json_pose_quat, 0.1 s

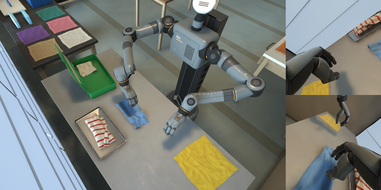R 607 12 105, 1 0 -100, 11 99 0, 46, tips 17 16 124, 26 78 125, 6 78 125, -15 78 121. L 570 332 128, 16 2 -99, -98 -15 -16, 27, tips 17 -25 123, 25 -68 124, 6 -69 124, -14 -68 121. Base. Camera 1023 589 1106, -40 -45 -80, -77 64 3
{"right": {"position": [0.607, 0.012, 0.105], "rotation": [0.004, 0.054, 0.999, 0.000], "gripper": 0.046, "thumb": [0.017, 0.016, 0.124], "index": [0.026, 0.078, 0.125], "middle": [0.006, 0.078, 0.125], "ring": [-0.015, 0.078, 0.121]}, "left": {"position": [0.570, 0.332, 0.128], "rotation": [0.059, -0.755, 0.651, -0.054], "gripper": 0.027, "thumb": [0.017, -0.025, 0.123], "index": [0.025, -0.068, 0.124], "middle": [0.006, -0.069, 0.124], "ring": [-0.014, -0.068, 0.121]}, "base": [0.000, 0.000, 0.000]}

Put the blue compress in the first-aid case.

{"right": {"position": [0.610, 0.020, 0.099], "thumb": [0.017, 0.015, 0.124], "index": [0.026, 0.077, 0.125]}, "left": {"position": [0.571, 0.332, 0.128], "gripper": 0.026, "index": [0.025, -0.069, 0.125], "ring": [-0.015, -0.068, 0.121]}}
